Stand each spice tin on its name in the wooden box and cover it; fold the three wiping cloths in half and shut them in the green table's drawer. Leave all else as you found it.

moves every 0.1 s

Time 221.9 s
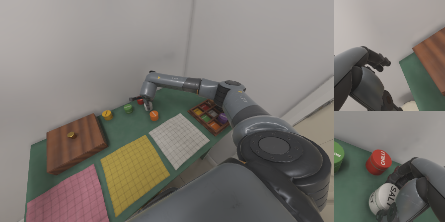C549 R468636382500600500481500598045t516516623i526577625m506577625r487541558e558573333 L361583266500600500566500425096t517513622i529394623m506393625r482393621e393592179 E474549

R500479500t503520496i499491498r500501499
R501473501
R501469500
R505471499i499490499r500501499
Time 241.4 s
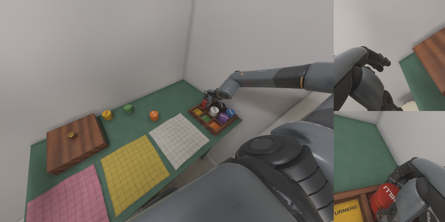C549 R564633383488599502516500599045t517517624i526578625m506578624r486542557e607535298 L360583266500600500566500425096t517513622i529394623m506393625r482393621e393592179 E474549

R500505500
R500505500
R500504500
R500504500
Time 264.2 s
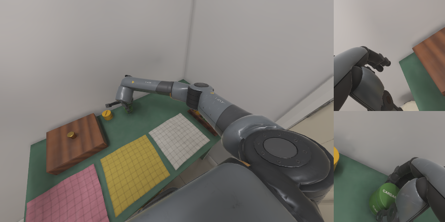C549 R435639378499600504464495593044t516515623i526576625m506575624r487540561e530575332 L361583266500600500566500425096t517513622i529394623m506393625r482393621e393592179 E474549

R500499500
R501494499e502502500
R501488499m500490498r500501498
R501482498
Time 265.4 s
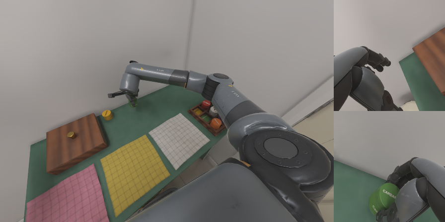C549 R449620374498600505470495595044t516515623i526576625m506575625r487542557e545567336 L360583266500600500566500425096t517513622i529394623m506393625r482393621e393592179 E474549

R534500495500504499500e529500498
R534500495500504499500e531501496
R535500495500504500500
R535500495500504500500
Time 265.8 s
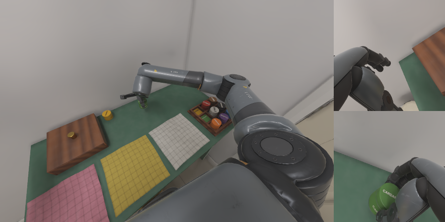C549 R465620372499600505476495597044t516515623i526576625m506575625r487542557e559567334 L361584266501600500566499425096t517513622i529394623m506393625r482393621e393592179 E474549

R534499496499504499500
R534499496499504499500
R534500495500504500500
R534500495500505500500
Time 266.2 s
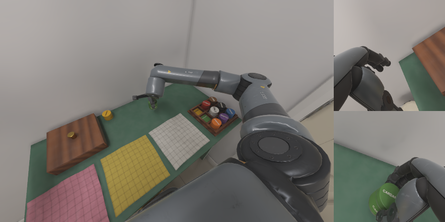C549 R480620370499600505482495598044t516515623i526576625m506575625r487542557e572564331 L361584266501600500566499425096t517513622i529394623m506393625r482393621e393592179 E474549

R535499495499505499500
R534499495499504500500
R534500495500504500500
R535500495500504499500
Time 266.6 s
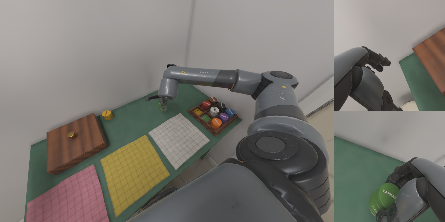C549 R495620368500600505489495599044t516515623i526576625m506575625r487542557e584559325 L360583266500600500566500425096t517513622i529394623m506393625r482393621e393592179 E474549

R534499495500504499500
R534499495500504500500
R534499495500504500500
R534500495499505500500
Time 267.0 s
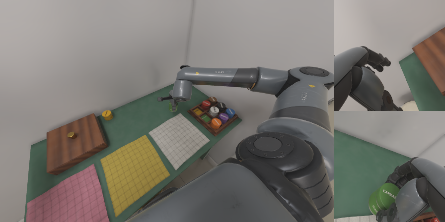C549 R510620365500600505495495600044t516515623i526576625m506575625r487542557e595552317 L360583266500600500566500425096t517513622i529394623m506393625r482393621e393592179 E474549

R535500495499505500500t503521496r500501499
R535500495500504500500
R534499495500504500500
R534499495500504499500
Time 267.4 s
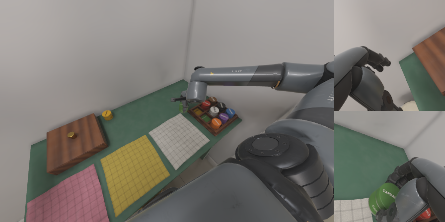C549 R526620363500600505501495600044t517515623i526576625m506575625r486543556e603542307 L360583266500600500566500425096t517513622i529394623m506393625r482393621e393592179 E474549

R534499495500504499500
R535499495500505500500
R535500495499505500500
R534500495499504500500
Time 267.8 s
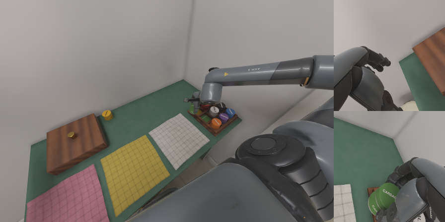C549 R541620361501600505508495600044t517515623i526576625m506575625r486543556e606530296 L360583266500600500566500425096t517513622i529394623m506393625r482393621e393592179 E474549

R534499495500504500500
R534500495500504500500
R533501496500504499500
R528507497500504499500
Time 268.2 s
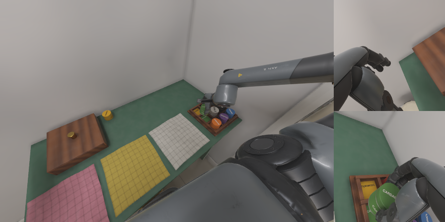C549 R556620359502600505514495599044t517515623i526576625m506575625r486543556e606520287 L360583266500600500566500425096t517513622i529394623m506393625r482393621e393592179 E474549

R521513498500503500500
R513520500
R506523501
R503519501
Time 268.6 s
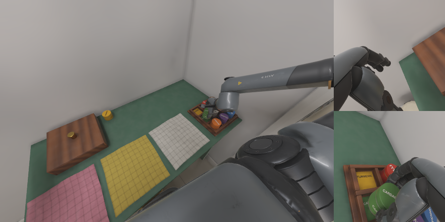C549 R561629359501600504516495599044t517515623i526576625m506575625r486543556e606522288 L360583266500600500566500425096t517513622i529394623m506393625r482393621e393592179 E474549

R502513501
R500506500
hold
hold
hold
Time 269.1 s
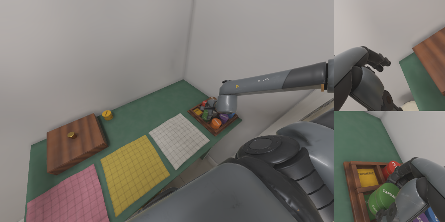C549 R561632359502600505516495599044t517515623i526576625m506575625r486543556e606524290 L361583266500600500566500425096t517513622i529394623m506393625r482393621e393592179 E474549

R500500500
R501501501
R502502502
R501503502
R500504501
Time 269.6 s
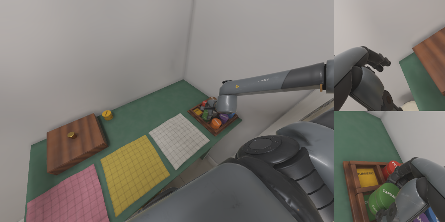C549 R561632360501600505516495599044t517515623i526576625m506575625r486543556e606525291 L360583266500600500566500425096t517513622i529394623m506393625r482393621e393592179 E474549

R500504500
R500504500
R500504500
R501504500
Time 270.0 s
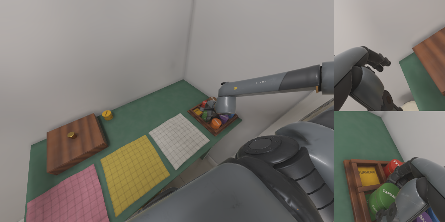C549 R561634360502600505516495599044t517515623i526576625m506575625r486543556e606527292 L360583266500600500566500425096t517513622i529394623m506393625r482393621e393592179 E474549

R501504499
R500504499
R499504500
R499504500
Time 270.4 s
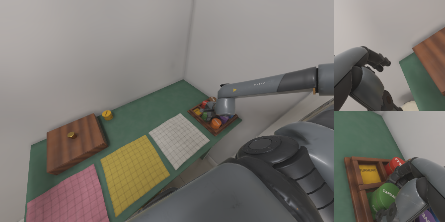C549 R561636360502600505516495599044t517515623i526576625m506575625r486543556e607528293 L360583266500600500566500425096t517513622i529394623m506393625r482393621e393592179 E474549

R500504500
R500500500t501520496m500490497
hold
hold
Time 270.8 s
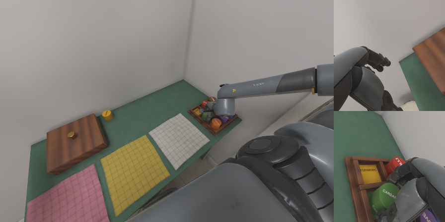C549 R561637360502600505516495599044t517515623i526576625m506575624r486543556e607528293 L361584266500600500566500425096t517513622i529394623m506393625r482393621e393592179 E474549

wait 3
Rt501515498i500493499m500493498
Rt500504500i500498500m500498500
Rt500499500i500501500m500501500
Rt500499500i500501500m500501500
Rt500499500i500502500m500502500
Rt500498500i500502500m500502500
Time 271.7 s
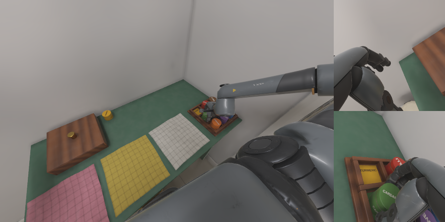C549 R561637360502600505516495599049t516512623i526577625m506577625r486543556e607528293 L360583266500600500566500425096t517513622i529394623m506393625r482393621e393592179 E474549

Rt500494500i501507500m500508500r500499502
Rt500493500i501508500m500509500r500499505
Rt501496500r500500506
Rr500499505
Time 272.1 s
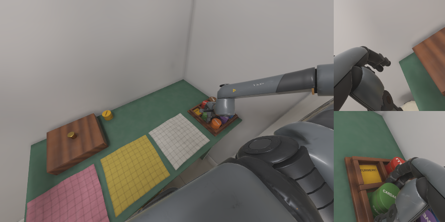C549 R561637360502600505516495599063t516506623i527585625m506585625r487542560e607528293 L360583266500600500566500425096t517513622i529394623m506393625r482393621e393592179 E474549

Rr500499505
hold
Rr500499503
hold
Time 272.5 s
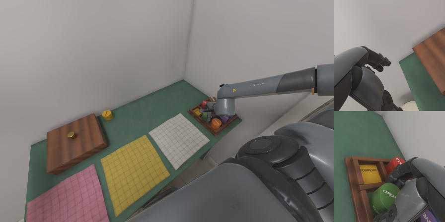C549 R561637360502600505516495599063t517506623i527586625m506586625r487540566e607528293 L360583266500600500566500425096t517513622i529394623m506393625r482393621e393592179 E474549

hold
R500494500r500500501
R500488500
R500482499
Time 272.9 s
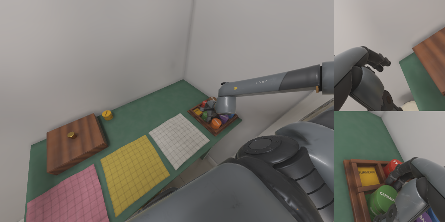C549 R561633360502600505516495599063t517506623i527586625m506586625r487540567e606526292 L360583266500600500566500425096t517513622i529394623m506393625r482393621e393592179 E474549

R500477499
R495475500
R489477500
R480486500500500501500
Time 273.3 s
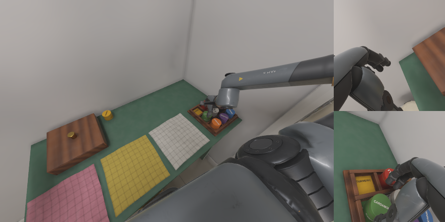C549 R558623360502600505516495599063t517506623i527586625m506586625r487540567e605521287 L361583266500600500566500425096t517513622i529394623m506393625r482393621e393592179 E474549

R472494501501501502500
R467498501
R466500500
R466500500501500501500
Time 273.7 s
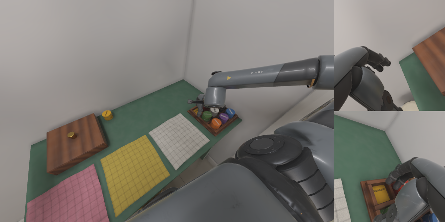C549 R543622360500600506517494598063t517506623i527586625m506586625r487540567e606528294 L360583266500600500566500425096t517513622i529394623m506393625r482393621e393592179 E474549

R465500500501501502500
R465500500
R466500501501500501500
R465500500501500502500
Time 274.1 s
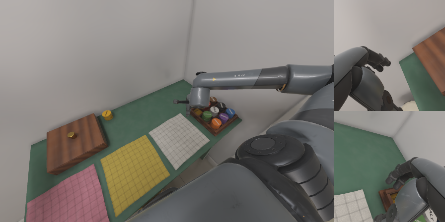C549 R528622360497600507518494598063t517506623i527586625m506586625r487540567e604540304 L360583266500600500566500425096t517513622i529394623m506393625r482393621e393592179 E474549

R465500500
R466500500501501501500
R466500500501501501500
R465500499501500501500e478524523
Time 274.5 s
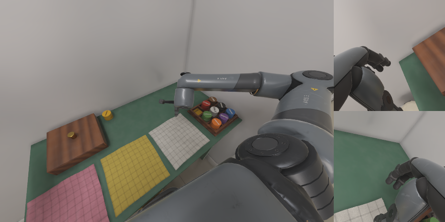C549 R513622360496600508519493598063t517506623i527586625m506586625r487540567e597553315 L360583266500600500566500425096t517513622i529394623m506393625r482393621e393592179 E474549

R465500500501500501500e476521522
R465500500501501502500e474521520
R466501499e474520518
R466500500501500501500e472516517
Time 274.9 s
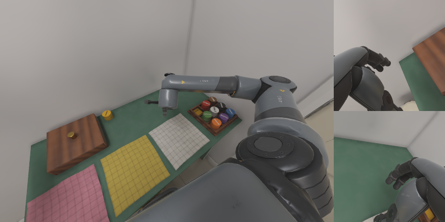C549 R497622360494599509520493598063t517506623i527586625m506586625r487540567e585563324 L361584266500600500566500425096t517513622i529394623m506393625r482393621e393592179 E474549

R466499500501500502500e469514515
R465500500501501502500e469514514
R465500500e468514512
R466500500501500501500e468512510
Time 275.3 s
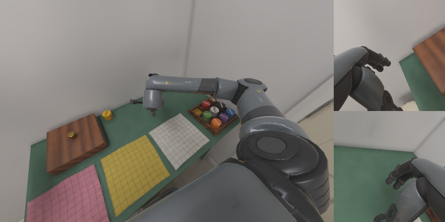C549 R482622360492599510522492597063t517506623i527586625m506586625r487540567e572569330 L361583266500600500566500425096t517513622i529394623m506393625r482393621e393592179 E474549

R466499500501501502500e468511508
R466500500e467506508
R466500500501500502500e467497508
R466500499e467491508
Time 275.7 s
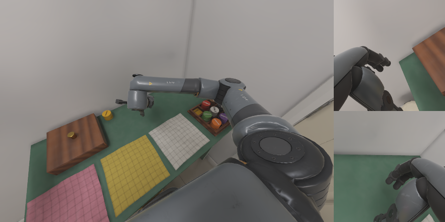C549 R466622360490599511523492597063t517506623i527586625m506586625r487540567e557571334 L361583266500600500566500425096t517513622i529394623m506393625r482393621e393592179 E474549

R466499500501501501500e466488507
R465499500501501502500e465491504
R465499500e466491502
R466500500501500502500e467493500
